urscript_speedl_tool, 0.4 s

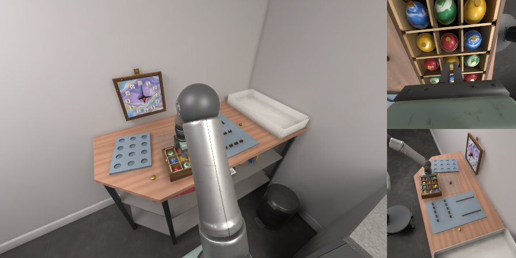R -58 632 568, -3 100 -2, 37 -1 -93, 8. Camera 704, 0 62 78, 100 0 0

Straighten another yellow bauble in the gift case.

speedl(in_tool([-0.005, 0.001, -0.003, 0.04, 0.22, 0.00]), a=5)
rq_move(237)
